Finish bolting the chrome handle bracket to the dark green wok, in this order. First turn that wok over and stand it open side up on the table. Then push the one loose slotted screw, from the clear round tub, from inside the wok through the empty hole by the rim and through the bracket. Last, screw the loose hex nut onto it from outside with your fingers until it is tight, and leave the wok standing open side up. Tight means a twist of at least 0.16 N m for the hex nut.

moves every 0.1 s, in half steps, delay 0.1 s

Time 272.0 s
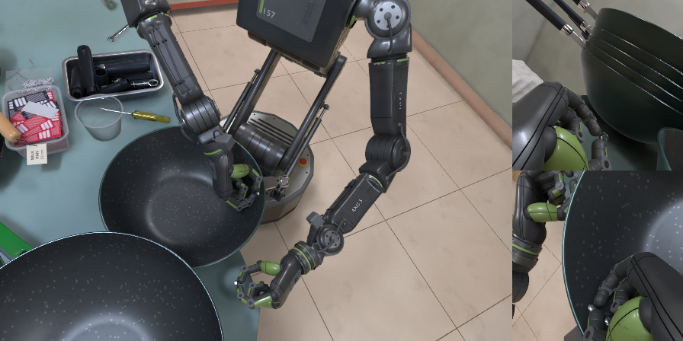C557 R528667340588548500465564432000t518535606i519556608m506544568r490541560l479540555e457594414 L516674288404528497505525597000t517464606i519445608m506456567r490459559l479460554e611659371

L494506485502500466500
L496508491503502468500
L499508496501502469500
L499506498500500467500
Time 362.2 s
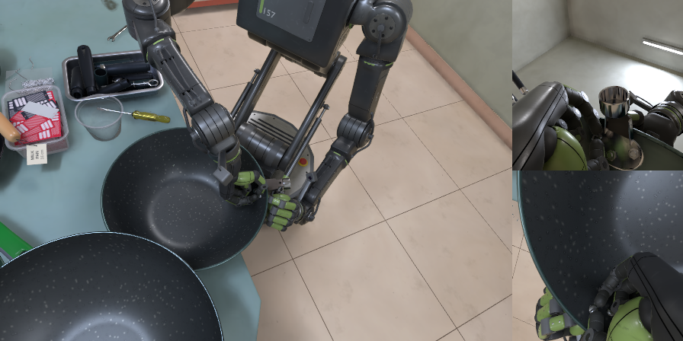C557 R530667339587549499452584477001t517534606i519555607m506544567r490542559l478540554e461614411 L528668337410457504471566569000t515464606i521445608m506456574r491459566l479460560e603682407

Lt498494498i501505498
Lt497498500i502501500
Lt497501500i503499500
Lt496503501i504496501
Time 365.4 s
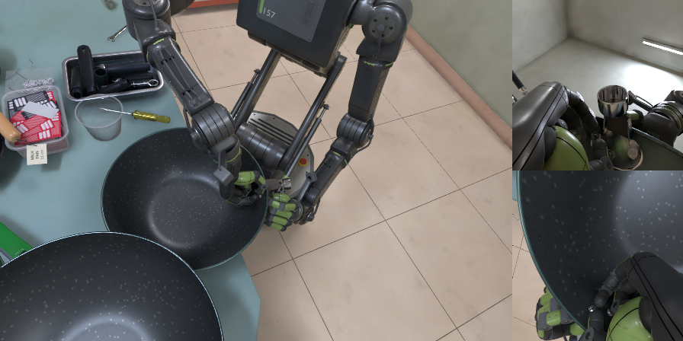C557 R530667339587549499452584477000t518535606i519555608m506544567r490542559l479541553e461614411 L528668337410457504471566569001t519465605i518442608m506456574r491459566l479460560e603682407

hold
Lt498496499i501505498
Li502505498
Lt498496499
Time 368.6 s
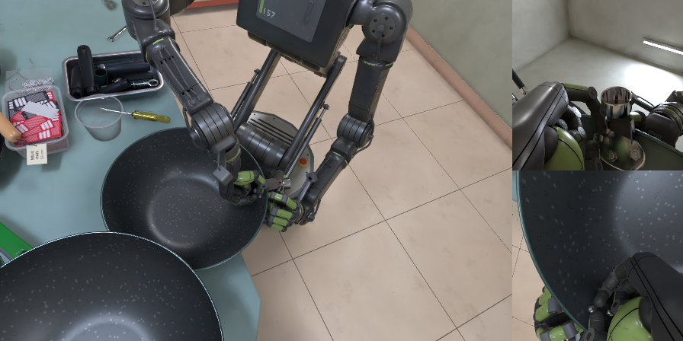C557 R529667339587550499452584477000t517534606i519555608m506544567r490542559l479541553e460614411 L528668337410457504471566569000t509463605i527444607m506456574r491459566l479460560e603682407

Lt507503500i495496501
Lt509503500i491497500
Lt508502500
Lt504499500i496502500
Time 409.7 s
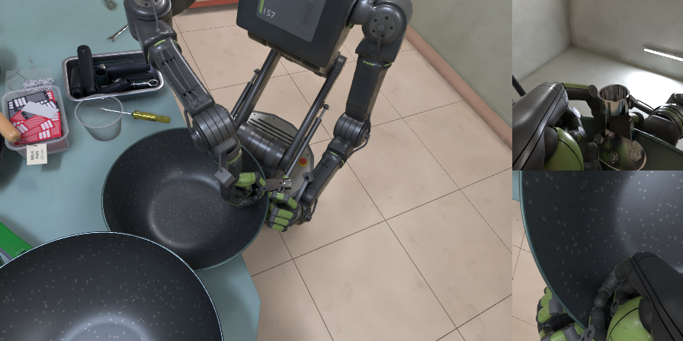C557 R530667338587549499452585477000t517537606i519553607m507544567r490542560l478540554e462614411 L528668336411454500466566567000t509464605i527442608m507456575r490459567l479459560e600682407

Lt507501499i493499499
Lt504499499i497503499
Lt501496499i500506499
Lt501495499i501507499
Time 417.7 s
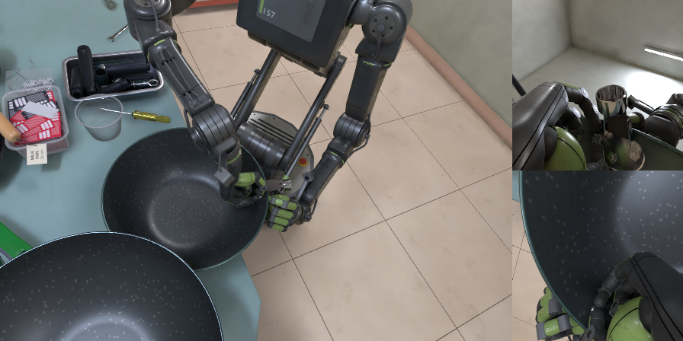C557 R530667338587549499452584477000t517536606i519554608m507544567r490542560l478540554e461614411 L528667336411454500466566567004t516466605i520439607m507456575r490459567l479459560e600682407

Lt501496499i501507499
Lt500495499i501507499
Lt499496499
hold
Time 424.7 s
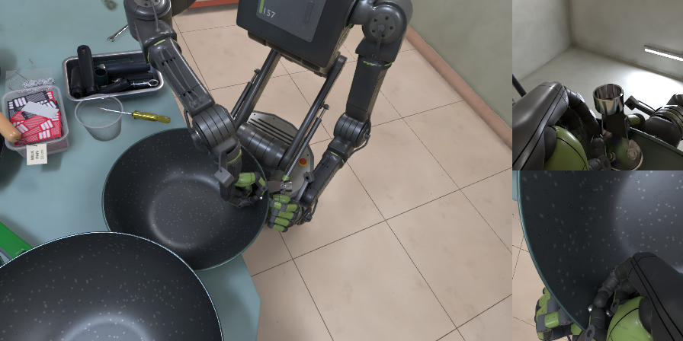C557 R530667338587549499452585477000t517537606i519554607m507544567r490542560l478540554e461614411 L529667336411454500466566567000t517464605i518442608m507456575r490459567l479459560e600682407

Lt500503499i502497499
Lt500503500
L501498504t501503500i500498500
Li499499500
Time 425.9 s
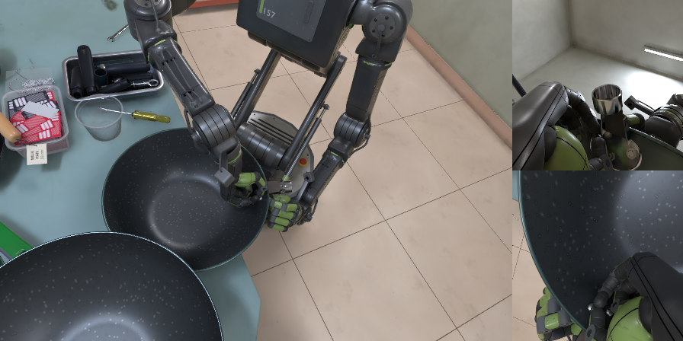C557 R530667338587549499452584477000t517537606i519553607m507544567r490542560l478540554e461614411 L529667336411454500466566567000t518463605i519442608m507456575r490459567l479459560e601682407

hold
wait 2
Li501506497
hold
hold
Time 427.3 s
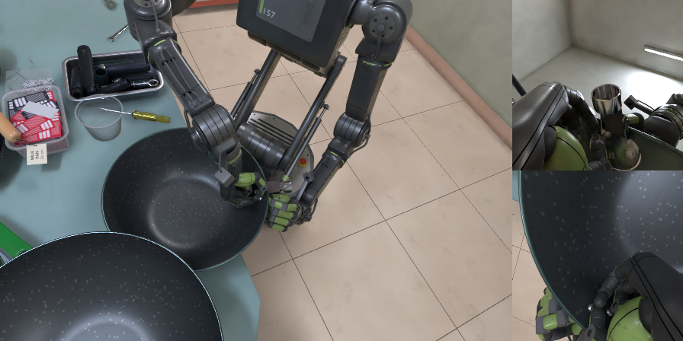C557 R530667338587549499452585477000t517537606i519553607m507544567r490542560l478540554e462614411 L529668336411454500466566567004t518466604i518438608m507456575r490459567l479459560e601682407

Lt500498500i500504499
Lt500495500i501507499
Lt500495499i501507499
L500498503t499496499
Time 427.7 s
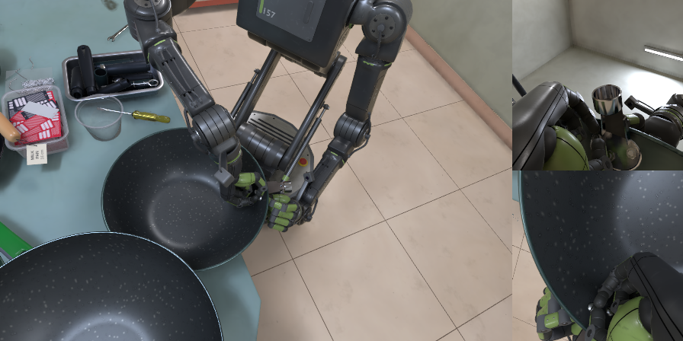C557 R530667338587549499452585477000t517537606i519553607m507544567r490542560l478540554e462614411 L529668336411454500466566567000t518464605i519442608m507456575r490459567l479459560e601682407

hold
hold
hold
hold
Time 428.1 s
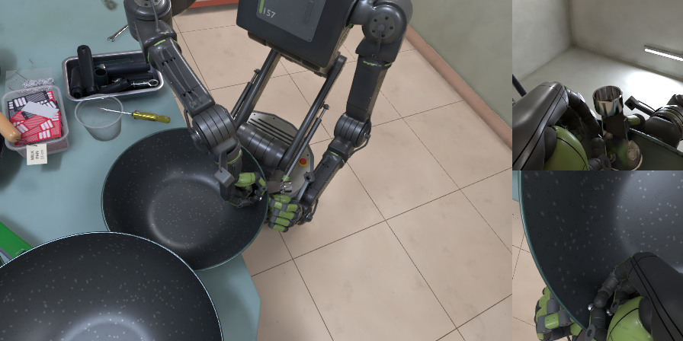C557 R530667338587549499452585477000t517537606i519553607m507544567r490542560l478540554e461614411 L529668336411454500466566567000t517463605i519442609m507456575r490459567l479459560e601682407

hold
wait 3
Lt500499499i500503498
Lt500502499i500499498
Lt500503500i501497499
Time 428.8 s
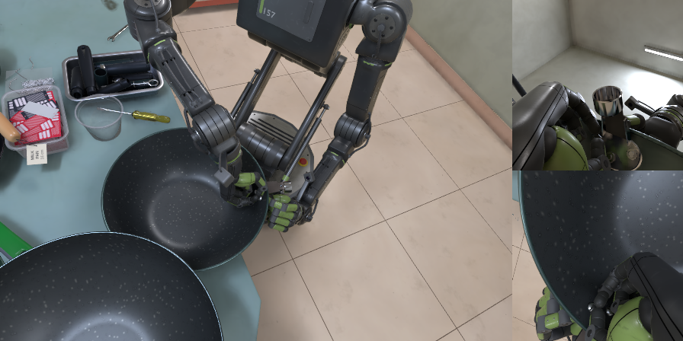C557 R530667338587549499452585477000t517537606i519553607m507544567r490542560l478540554e461614411 L529668336411454500466566567000t517463605i518442609m507456575r490459567l479459560e601682407

hold
hold
Li500499500
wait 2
Lt500501501i499500500l500501500
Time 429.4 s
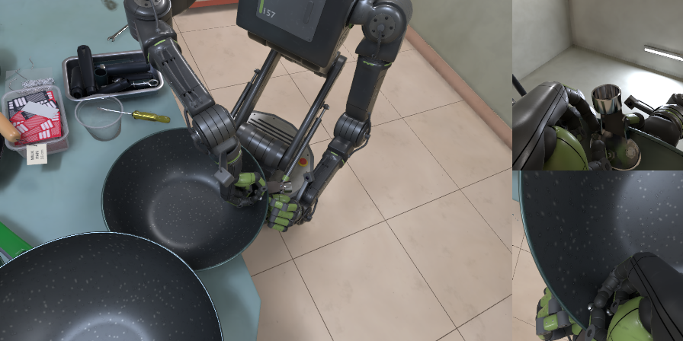C557 R530667338587549499452585477000t517537606i519553607m507544567r490542560l478540554e462614411 L529668336411454500466566567004t517466605i519439607m507456575r490459567l479460560e601682407

Lt501502501i499499500r500501499
Lm499500500
Rt500501500i500499500 Lt500502501l501501499
Rt500500501i500499500
Rt500498500i500502500
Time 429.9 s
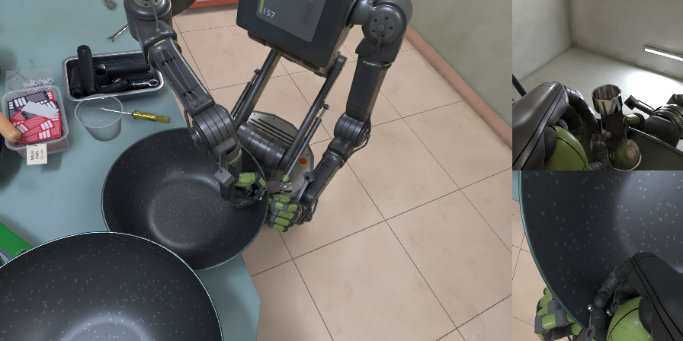C557 R530667338587549499452585477000t517537606i519553607m507544567r490542560l478540554e462614411 L529668336411454500466566567006t517468606i518438608m506456575r490460566l479461560e601682407

Rt500495500i499505500 L498498501t500501501
Rt500495501
Rt500498500
Ri500502500
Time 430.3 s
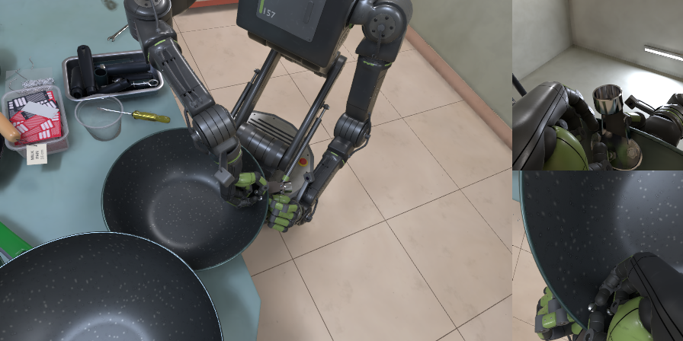C557 R530667338587549499452585477002t517533606i518557607m507544567r490542560l478540554e462614411 L529668336411454500466566567006t517468607i518438608m506456575r490460566l479461560e601682407

Lt501501500
hold
L498496501
R498498501
L500496500
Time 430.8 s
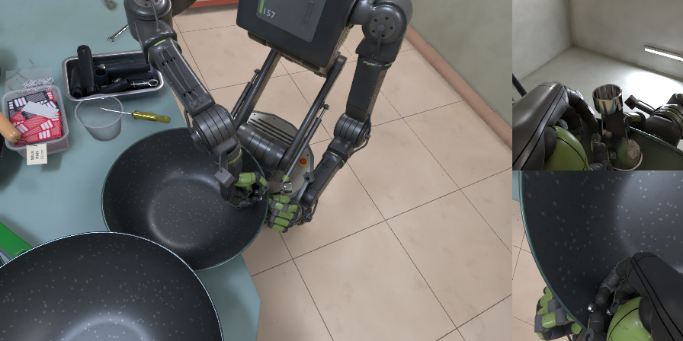C557 R530667338587549499452585477003t517534606i519559607m507544567r490542560l478540554e462614411 L529668336411454500466566567007t518469606i518438608m506456575r490460566l479461560e601682407

R500498500i499502500m500500502r500500502l500500502
Rm500499504r500498503l500499502 L500498500
R500496500i500502501m500499505r500499505l501498503
Rr500499503l501499502 L498498501
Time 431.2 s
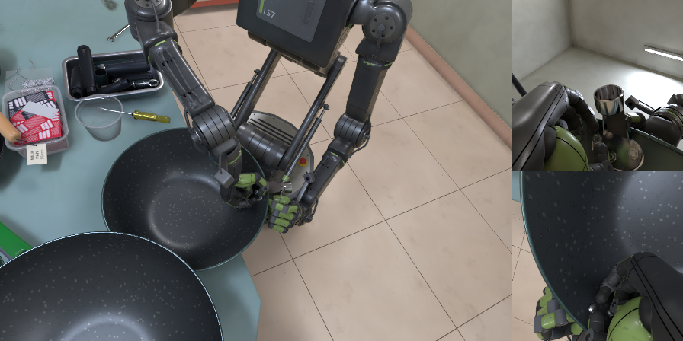C557 R530667338587549499452585477003t517534606i518560607m507543570r490540562l478539556e462615411 L529668335411454500466566567007t518469606i518438608m506456575r490460566l479461560e600682407

Lt499500500
Rl500501501
hold
Ri499500500
hold
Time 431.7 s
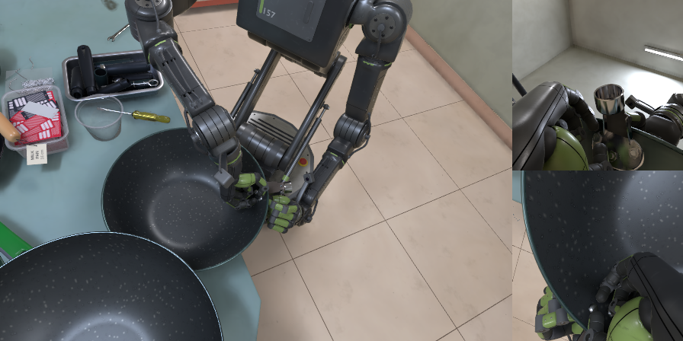C557 R530667337587549499452585477004t517534606i518561608m507543573r490540564l479539558e462614411 L529668335411454500466566567007t517469606i518438608m506456575r490460566l479461560e600682407

R500498500500500503500t500504500i500495500m499500502r500500502l500500502
R500498500499502506500
R500498500499502506500i501495500
R499498498499500506500t501498500i501495500 L500498500
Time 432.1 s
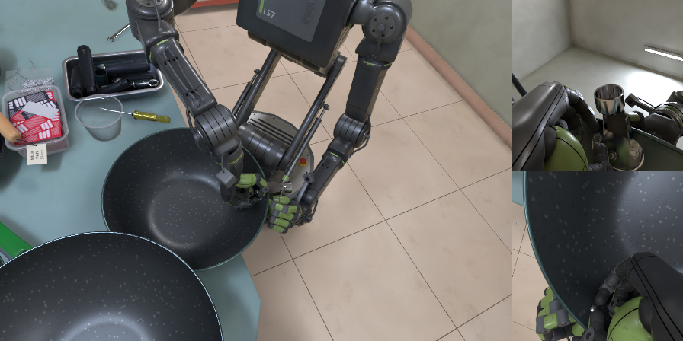C557 R530667337586552498449583477000t517535606i518557608m506543574r490540566l479539560e463614410 L529668335411454500466566567007t517469606i518438608m506456575r490460566l479461560e600682407

R499500498499500506500t501498500i500497500
Rt501501499i500498499m500501499r500500499l500500499
Rt501503498i500499498m501500497r500500497l500500497
Rt501504499i501498498
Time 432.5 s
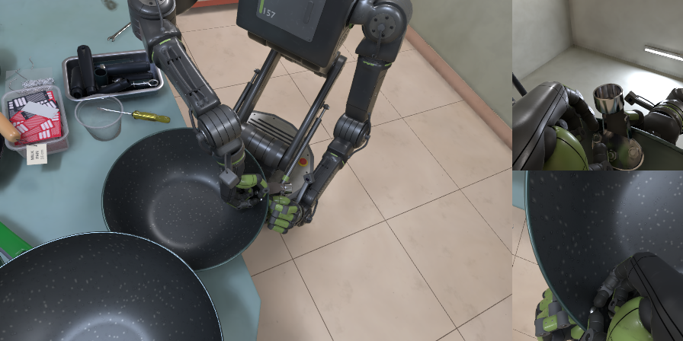C557 R530667336584554498447582477000t517534606i519555608m506543573r490540566l479539559e464613410 L529668335411454500466566567007t517469606i518438608m506456575r490460566l479461560e600682406

Rm500500497r500500497l501500497
Rt500503499m500500497r500500497l501501498
Rm500500497l500501498
Rr500501498 Lt500499500
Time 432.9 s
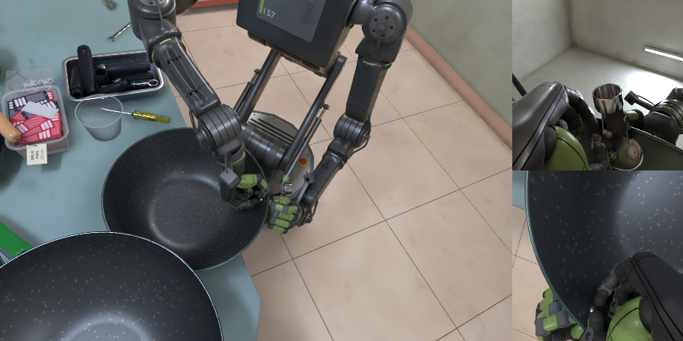C557 R530667336584554498447582477000t518534606i519555608m506543569r491540562l479540556e464613410 L529668335411454500466566567007t517469606i518438608m506456575r490460566l479461560e600682406

hold
hold
hold
hold
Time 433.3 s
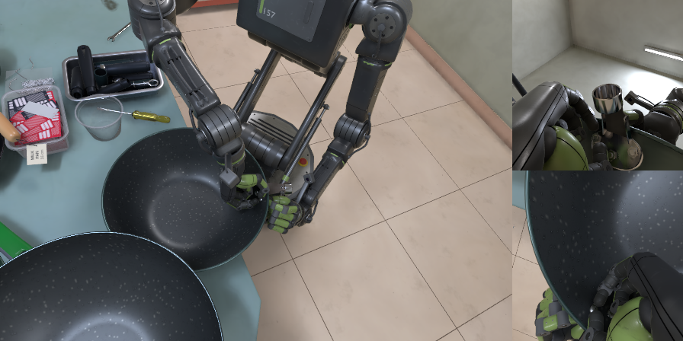C557 R530667336584554498447582477000t518534606i519555608m507543568r491541560l478540555e464613410 L529668335411454500466566567006t517468606i518438608m506456575r490460566l479461560e600682406

L498496501500502500500t500495500i500505500
L499496498498504501500
L499498498498506501500i500505500
R501498502 L499498498498508501500i500505500
L496498498498506501500t500503499i500501499
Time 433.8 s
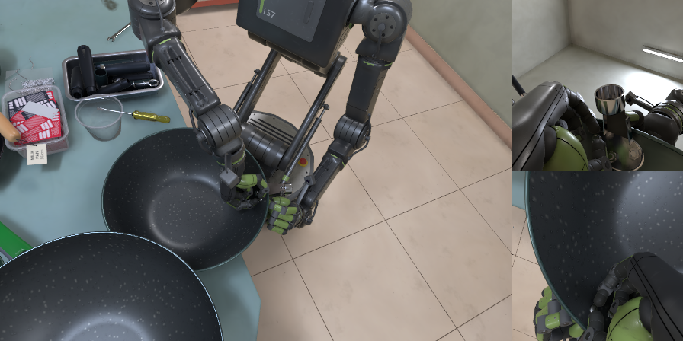C557 R530667336584554498447582477000t518534606i519555608m507543568r491541560l478540555e464613410 L529668335412453503467566568000t517464607i518441608m506456575r490460566l479461560e600682405

L496498498500506503500t501500498i501503498m500500497r500499498l500500498
Lr500500497l500500497
Lm500500497r500500497
Lt500498500i500503499m500500497r500500497l501500497
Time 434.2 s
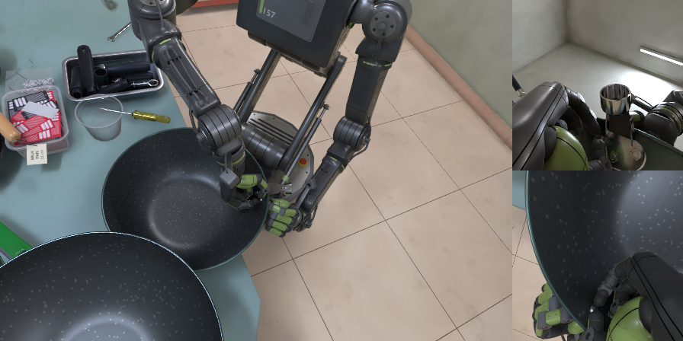C557 R530667336584554498447582477000t517534606i519555608m507543568r491541560l478540555e464613410 L528668334413452507469566569000t518465605i519443607m506456572r490460564l479461558e599681402

Lm500500497r500500497
Lm500500497l500499498
Lm500500497r500499498
Ll500499499
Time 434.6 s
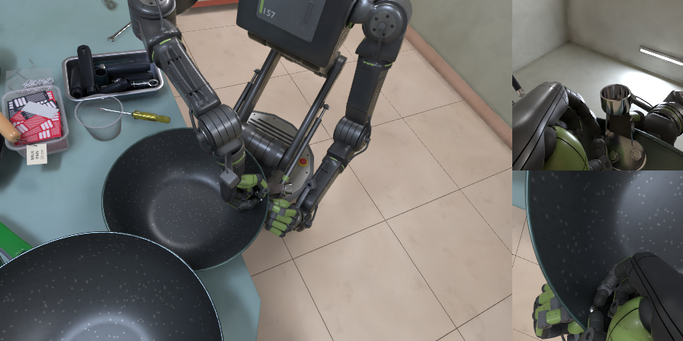C557 R530667336584554498447582477000t517534606i519555608m507543568r491541560l478540555e464613410 L528668334413452507469566569000t518465606i519443608m506456569r490460561l479461555e599681402

Lt500497499m500500501r500500501l500500501
Lt500500499i500498499m500500503r500501502l500501502
Lt500503500i500495500m500500504r500501503l500501503
Lm500500504r500500503
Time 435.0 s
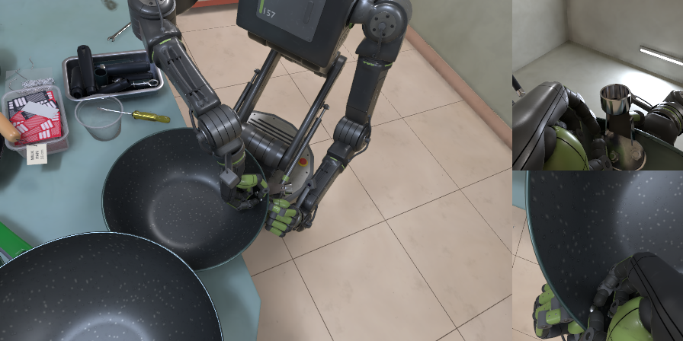C557 R530667336584554498447582477000t517534606i519555608m507543568r491541560l478540555e464613410 L528668334413452507469566569000t518465605i519442607m506456569r490460561l478461556e599681402

R500498503 Lt501502500r500500503l501500502
Lm500500502
Li499500500m500499502r500500502l501500501
Lt501499500i500502500l500500501
Lt500497500i500505499l500500501
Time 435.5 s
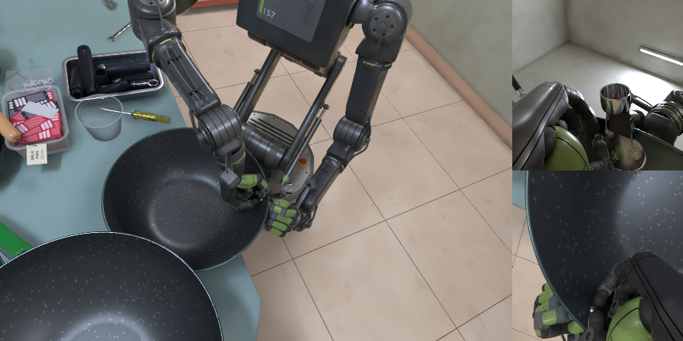C557 R530667336584554498447582477000t517534606i519555608m507543568r491541560l478540555e464613410 L528668334413452507469566569005t519467605i518439608m506456573r490460566l479461558e599681402

Lt500495499i501508498m500500501r500500501l500500501
Lt499494499i501507499
Lt499496499i501505499m500500501r500500501l500500501
Lt498496499
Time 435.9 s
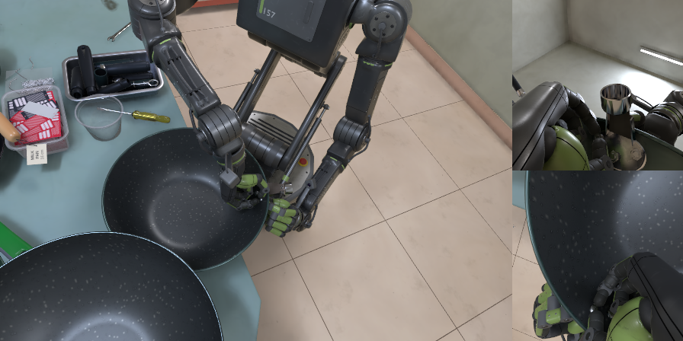C557 R530667336584554498447582477000t517534606i519555608m507543568r491541560l478540555e464613410 L528668334413452507469566569000t519464606i519443608m506456574r490460566l479461559e599681402

hold
Lt497496498i502505497m500500501
Lt497495498i503505497
Lt497495498i503506497r500500501
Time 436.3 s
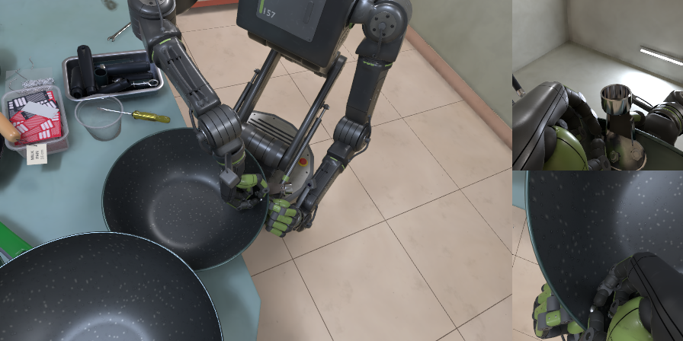C557 R530667336584554498447582477000t517534606i519555608m507543568r491541560l478540555e464613410 L529668334413452507469566569000t516464606i520443608m506456575r490460567l479461560e599681402

Lt497494499i502506498
Rt501504498i500498500m500501499r499501499l500500499 Li501506498
Lt498499500i502502499
Lt498501500i503499500
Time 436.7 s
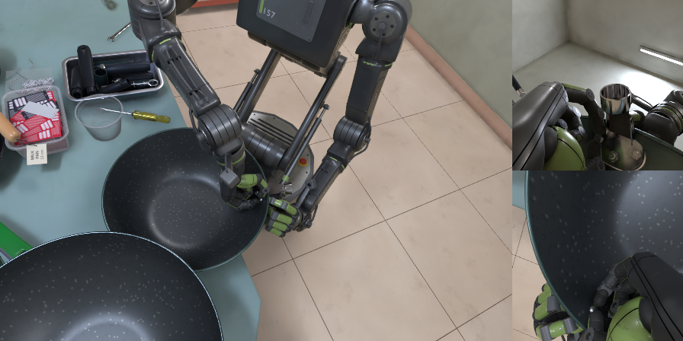C557 R530667336584554498447582477000t517534606i519555608m507544568r490541560l478540554e464613410 L528668334413452507469566569000t511462606i524446608m506456575r490460568l479461560e599681402

Lt497503500i504497500
Lt498503500i502496500
Lt502503500i497496500
Lt507503500i493496500
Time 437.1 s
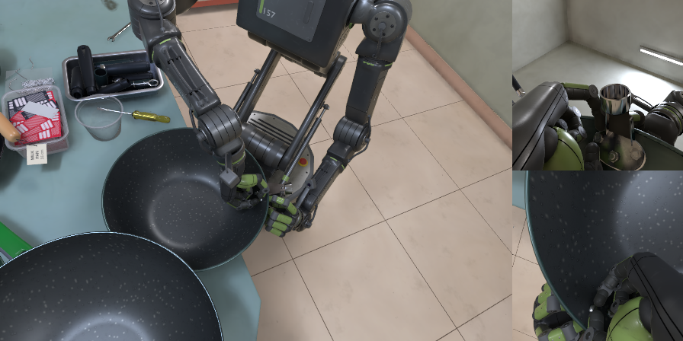C557 R530667336584554498447582477000t518535606i519555608m507544567r490542559l478540554e464613410 L528668334413452507469566569001t509465606i528442608m506456575r490460568l479461560e599681402

Lt509502500i491497500
Lt507501499i494499499
Lt504498499i498503499
Lt501496499i500506499
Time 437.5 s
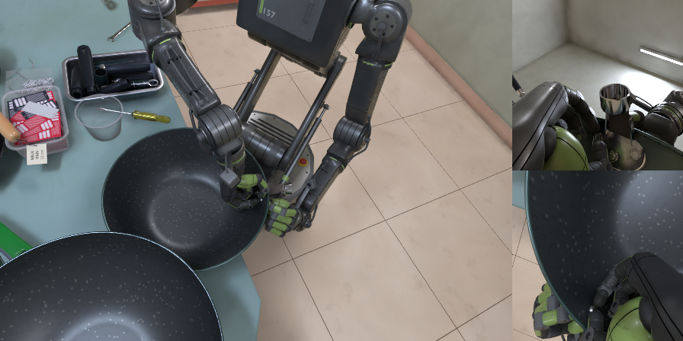C557 R530667336584554498447582477000t518535606i519555608m507544567r490542559l478540554e464613410 L528668334413452507469566569004t518467605i518439607m506456575r490460568l479461560e599681402

Lt501494499i501507499
Lt499495499i501506499
hold
Lt498496498
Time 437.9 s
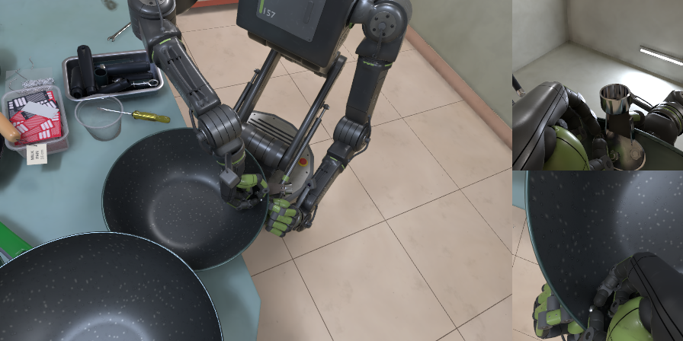C557 R530667336584554498447582477000t518535606i519555608m507544567r490542559l478540554e464613410 L528668334413452507469566569000t519465606i519443608m506456575r490460568l479461560e599681402

Lt498495498i502504498
Ri500497499l501500500 Lt497495498i502504498
Li503504498
Ri500498499 Lt498495499i502505498
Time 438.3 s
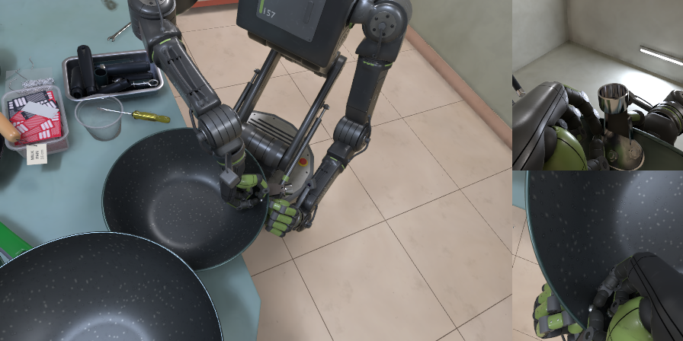C557 R530667336584554498447582477000t518535606i519554608m507544567r490542560l478540554e464613410 L528668334413452507469566569000t515463605i521444608m506456575r490460568l479461560e599681402

Lt498494499
Li500505498
Lt498500500i502500500
Lt497503500i504497500
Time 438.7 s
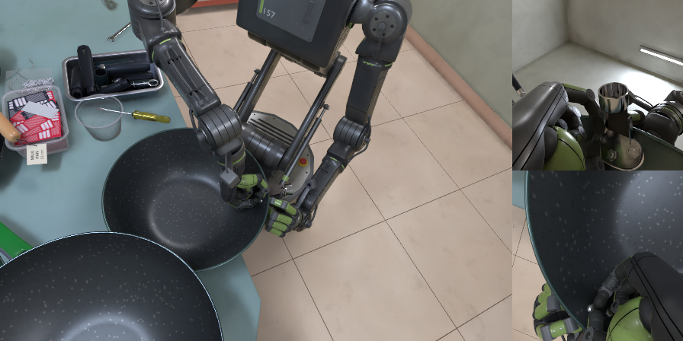C557 R530667336584554498447582477000t518535606i519554607m507544567r490542560l479540554e464613410 L528668334413452507469566569000t511462606i524446608m506456575r490460568l479461560e599681402

Li503496500
Lt500503500i500495500
Lt506503499i496495500
Lt509503499i492496500
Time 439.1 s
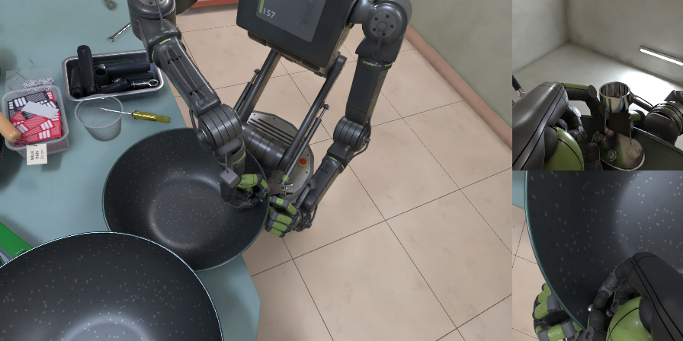C557 R530667337584554498447582477000t518535606i519554608m507544567r490542560l479540554e464613410 L528668334413452507469566569001t510465606i526442608m506456575r490460568l479461560e599681402

Lt509502500i493498500
Lt505499500i496501500
Lt502497500i499505499
Lt500494499i500507498
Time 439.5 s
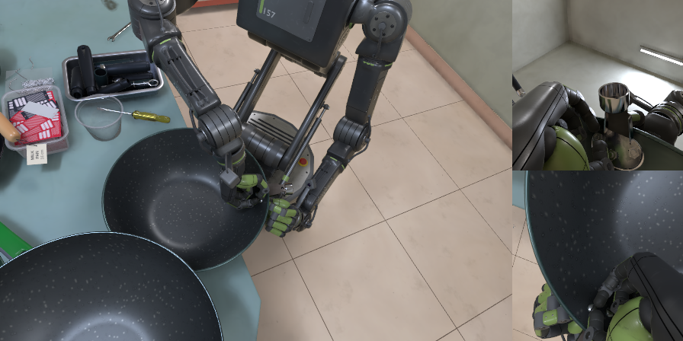C557 R530667336584554498447582477000t518535606i519554608m507544567r490542560l479540554e464613410 L528668334413452507469566569003t519466605i519440608m506456575r490460568l479461560e599681402

Lt499495499i501507498
hold
Lt498497499
Li502505498
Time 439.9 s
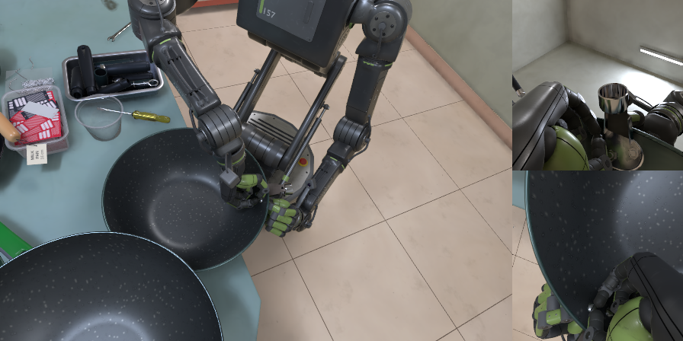C557 R530667336584554498447582477000t518535606i519554608m507544567r490542560l479540554e464613410 L528668334413452507469566569000t518464606i519444608m506456575r490460568l479461560e599681402

Lt497496499
Li502505498
Lt497495499i502505498
Li502505498
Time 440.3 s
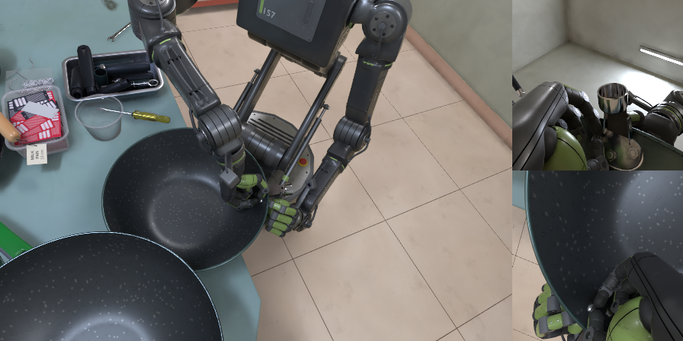C557 R530667336584554498447582477000t518535606i519554608m507544567r490542560l479540554e464613410 L528668334413452507469566569000t515463606i521444608m506456575r490460568l479461560e599681402

Lt498495498
Lt498500500i502501499
Lt496502500i503498499
Lt496503500i504497499
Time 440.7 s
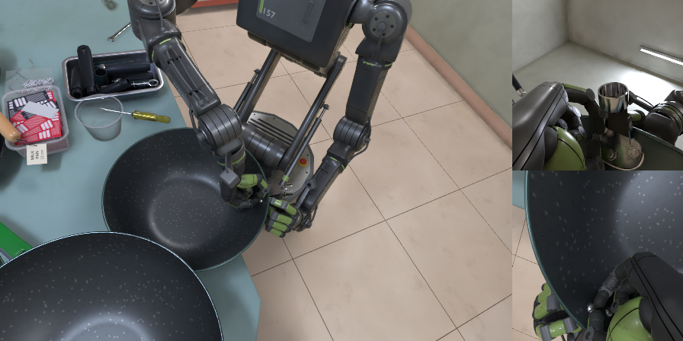C557 R530667337584554498447582477000t518535606i519554607m507544567r490542560l479540554e464613410 L528668334413452507469566569000t511462605i525446608m506456575r490460568l479461560e599681402

Lt499503500i502496500
Lt504503500i498495500
Lt508503500i493495501
Lt509502500i491497500
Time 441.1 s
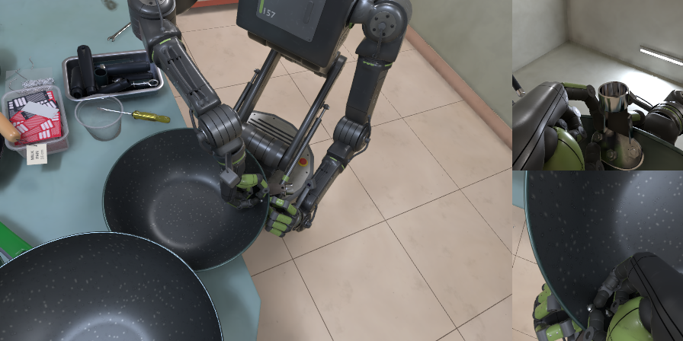C557 R530667336584554498447582477000t518535606i519554608m507544567r490542560l479540554e464613410 L528668334413452507469566569002t511466605i525441607m506456575r490460568l479461560e599681402

Li494500500
Lt503498499i498504499
Lt502495499i501507499
Rt499503499 Lt501494499i501507499
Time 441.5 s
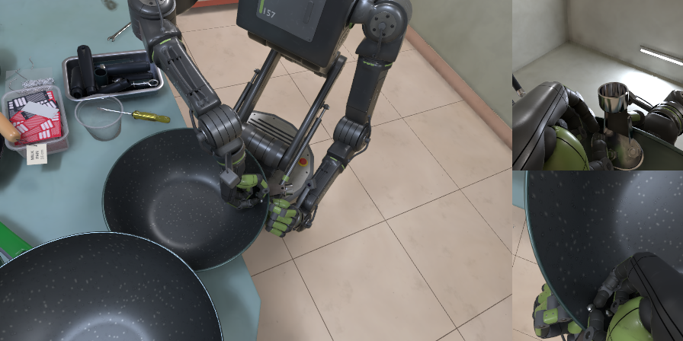C557 R530667336584554498447582477000t518535606i519554608m507544567r490542560l479540554e464613410 L528668334413452507469566569002t519466605i518441607m506456575r490460568l479461560e599681402

Lt499496500i501506499
hold
Lt498497499
Lt497496498i502504497
